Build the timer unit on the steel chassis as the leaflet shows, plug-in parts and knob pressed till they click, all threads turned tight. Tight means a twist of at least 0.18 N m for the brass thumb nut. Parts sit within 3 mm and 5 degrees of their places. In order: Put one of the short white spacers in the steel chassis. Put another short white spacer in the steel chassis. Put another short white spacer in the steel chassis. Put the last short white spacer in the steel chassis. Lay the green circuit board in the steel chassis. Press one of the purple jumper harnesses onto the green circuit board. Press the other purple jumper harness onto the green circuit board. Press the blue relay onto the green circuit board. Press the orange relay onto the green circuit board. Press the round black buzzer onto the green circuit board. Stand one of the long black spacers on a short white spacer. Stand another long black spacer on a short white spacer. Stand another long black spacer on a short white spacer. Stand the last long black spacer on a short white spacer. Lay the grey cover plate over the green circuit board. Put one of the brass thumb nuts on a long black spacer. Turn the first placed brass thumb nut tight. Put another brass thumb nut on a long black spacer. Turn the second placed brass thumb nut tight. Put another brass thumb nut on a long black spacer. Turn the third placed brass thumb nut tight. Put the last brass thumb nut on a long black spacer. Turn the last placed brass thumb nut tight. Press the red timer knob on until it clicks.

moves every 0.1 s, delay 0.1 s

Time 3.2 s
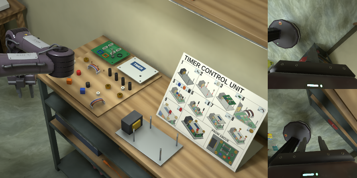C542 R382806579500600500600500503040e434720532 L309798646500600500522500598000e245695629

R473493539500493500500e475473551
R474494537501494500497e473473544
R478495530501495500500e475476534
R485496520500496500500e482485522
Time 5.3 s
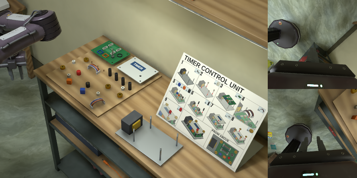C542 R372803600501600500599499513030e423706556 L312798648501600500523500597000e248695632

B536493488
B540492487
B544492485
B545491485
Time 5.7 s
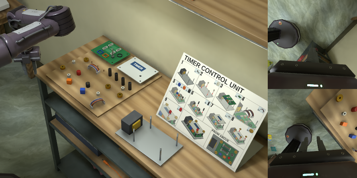C542 R388803612500600500600500509030e439706566 L330798662501600500527500596000e268695651

B545491485
B544491485
B542492486
B538493488
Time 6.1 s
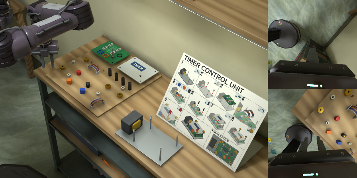C542 R406803623500600499600500504030e454706575 L351798677500600500532500595000e287695668

B533494489
B527495491
B520497493
B513498496
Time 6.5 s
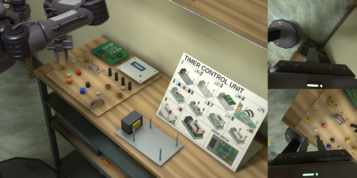C542 R419803631500600499600500501030e464706581 L365798686500600499535500594000e299695678

hold
hold
hold
hold
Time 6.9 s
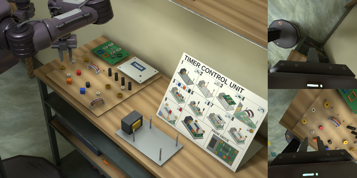C542 R421803632500600500600500501030e465706581 L367798687500600500535500594000e301695679

hold
hold
hold
hold
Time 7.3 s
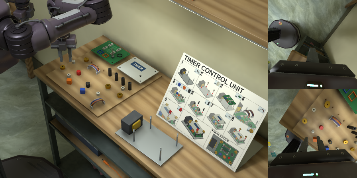C542 R420803632500600500600500501030e465706581 L367798687500600499535500594000e301695679

hold
hold
R502513499
R503526499
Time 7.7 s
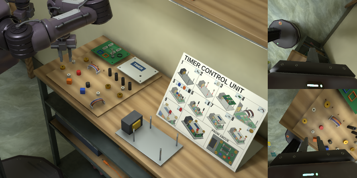C542 R420803632500600500600500501030e465706581 L367798687500600500535500594000e301695679

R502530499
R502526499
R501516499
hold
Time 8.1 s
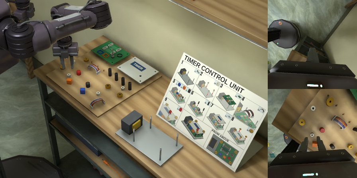C542 R422816632500600499600500501030e464714583 L367798687500600500535500594000e301695679

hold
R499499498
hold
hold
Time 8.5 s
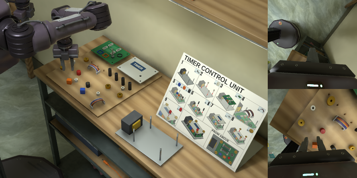C542 R421816632500600500600500501030e464714583 L367798687500600500535500594000e301695679

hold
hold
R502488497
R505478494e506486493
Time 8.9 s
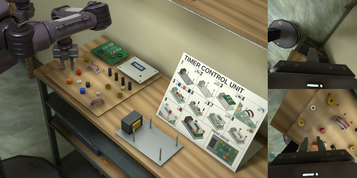C542 R421816632500600499600500501030e465713582 L367798687500600500535500594000e301695679

R515480485e513485482
R525489476e518489472
R527506474
R523521478
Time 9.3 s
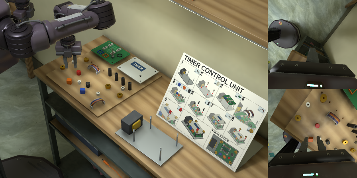C542 R429809625500600500600500501030e471708572 L367798687501600500535500594000e301694679

R514526486
R506522494
R501513498
hold
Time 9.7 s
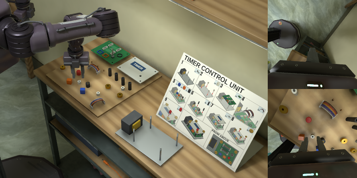C542 R435820620500600499600500501030e472713569 L367798687500600500535500594000e301694679

hold
R499499499
hold
hold
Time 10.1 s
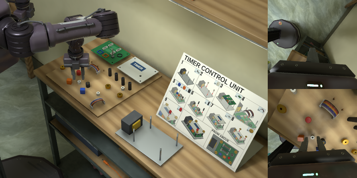C542 R434820620500600500600500501030e472713569 L367798687500600500535500594000e301694679

R500506499501500501500
R500513498
R501514497
R500511499500500500470
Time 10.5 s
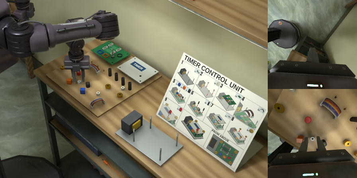C542 R435824620499600500600501501030e472715568 L367798687500600500535500594000e301694679

R500506499
R500502499
hold
hold
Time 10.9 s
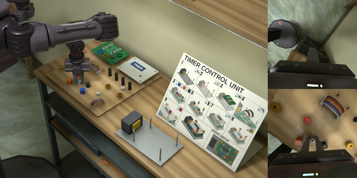C542 R435826620500600500600500501015e472717569 L367798687500600500535500594000e301694679

hold
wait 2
R500487499
R501473498
R505462494e507477488
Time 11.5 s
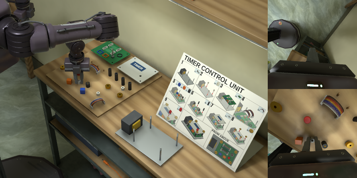C542 R435823620499600500600501501014e473714567 L367798687500600500535500594000e301694679

R511457489
R519459483
R526466476500500500500
R532477470
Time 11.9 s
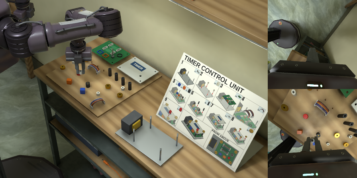C542 R441805614500600501600500501014e477704554 L367798687500600500535500594000e301694679

R536486467e505492455
R537494466
R538498466
R538500466
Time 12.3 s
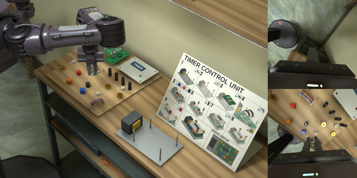C542 R455800602499600501600501501014e478702537 L367798687500600500535500594000e301694679

R538500466
R538500466
R538500466
R537499466
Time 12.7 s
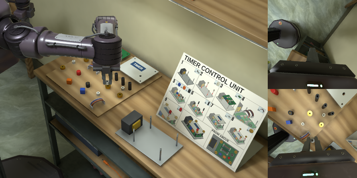C542 R474800584499600501600501501014e474706513 L367798687500600500535500594000e301694679

R537499466
R538499466
R538499466
R537499467
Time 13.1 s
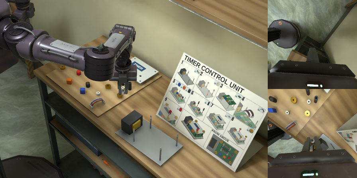C542 R489800571499600501600501501014e470708503 L367798687500600500535500594000e301694679

R536499467
R536499467499500499500
R534500469
R527501475
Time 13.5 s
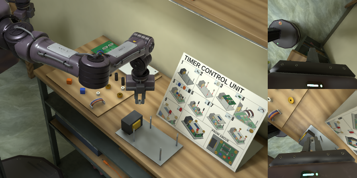C542 R508800554499600500600501501014e466710497 L367798687500600500535500594000e301694679

R520501482500500499500
R510503491
R502506497
hold
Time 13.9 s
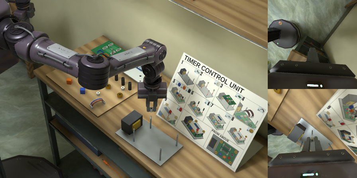C542 R516802547500600500600500501014e467710497 L367798687500600500535500594000e301694679

hold
R498499500
hold
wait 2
R498498500
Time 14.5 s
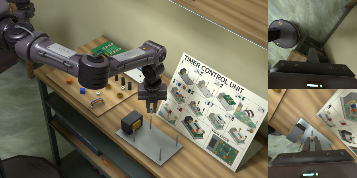C542 R516803548500600500600500501014e466710497 L367798687500600500535500594000e301694679

R497498501
hold
hold
hold
R499508500
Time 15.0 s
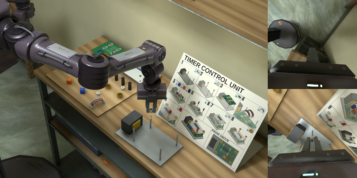C542 R515802548500600500600500501014e466710497 L367798687500600500535500594000e301694679

R499517500
R498518500
R498514501
R499512500
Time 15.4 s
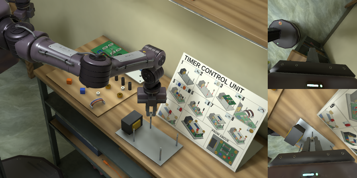C542 R515809548500600500600500501014e468710500 L367798687500600500535500594000e301694679

R499511500
R498507499
hold
hold
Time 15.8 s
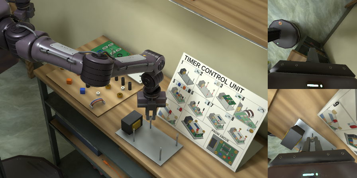C542 R515813548500600500600500501014e468711501 L367798687500600500535500594000e301694679

hold
R499507500
R499516500
R499521500
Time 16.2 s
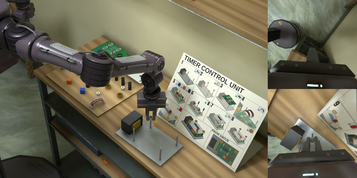C542 R515815548500600500600500501014e469711501 L367798687500600500535500594000e301694679

R499522500
R498518500
R498513500500500500510
R499507500500500500507
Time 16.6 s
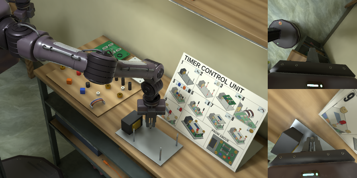C542 R515825548500600500600500501014e471712506 L367798687500600500535500594000e301694679

R499502500
hold
R498499500
hold
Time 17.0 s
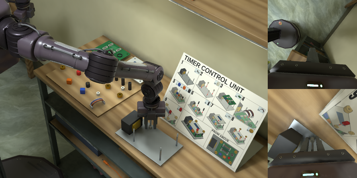C542 R515827548500600500600500501021e471713507 L367798687500600500535500594000e301694679

hold
R499499500
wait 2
R499485499
R499470499
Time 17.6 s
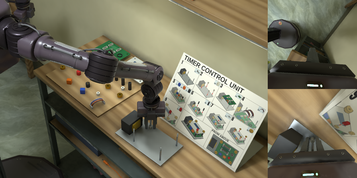C542 R515824548500600500600500501021e471712505 L367798687500600500535500594000e301694679

R498458500
R496452502
R490452510
R482459520
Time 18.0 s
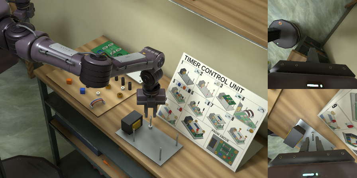C542 R513805550500600500600500501021e467710498 L367798687500600500535500594000e301694679

R474474530
R467489537500500500503
R464497541
R464499541e512494524 Le502499500
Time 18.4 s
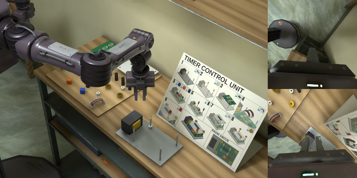C542 R501798566500600500600500501021e469709502 L367798687500600500535500594000e301694679

R464499540
R465498540
R463500540
R464499540
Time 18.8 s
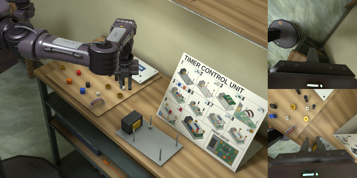C542 R485798584500600500600500501024e475707515 L367798687500600500535500594000e301694679

R465499540
R465499540e508495544
R464499540e505495548
R464499540501500501503e502496547
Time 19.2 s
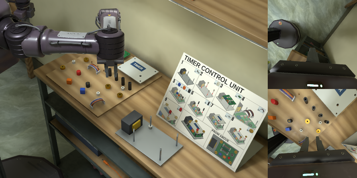C542 R470798602500600500600500501024e478705533 L367798687500600500535500594000e301694679

R464499540e498495550
R466498540500500500500e495492551
R465499540e491495552
R465499540e486496552
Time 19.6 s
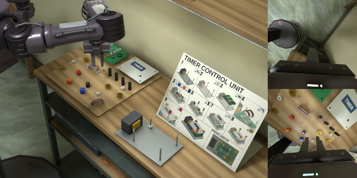C542 R455798621500600500600500501027e476703555 L367798687500600500535500594000e301694679

R465499539e483496549
R466499539
R465500540e476497546
R465504539e471496546
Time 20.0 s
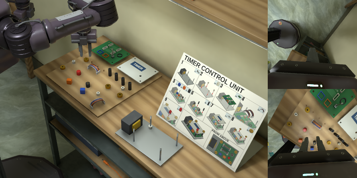C542 R439798639500600500600500501027e468701577 L367798687500600500535500594000e301694679

R468510537e470504542
R470519534501500500503e470515537
R476531527e471522531
R483538519
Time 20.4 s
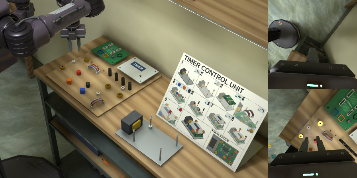C542 R426807655500600500600500500027e454706594 L367798687500600500535500594000e301694679

R491536510
R497529503501500500503
R500516499
hold
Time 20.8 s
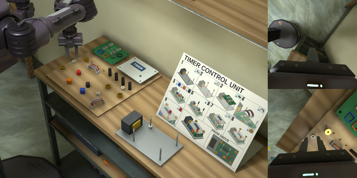C542 R424819658500600500600500500030e449714598 L367798687500600500535500594000e301694679

hold
hold
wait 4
R501499498
R502500497
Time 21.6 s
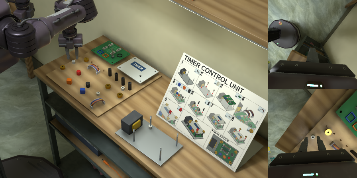C542 R424820658500600500600500500030e450714597 L367798687500600500535500594000e301694679

hold
hold
hold
R500506499
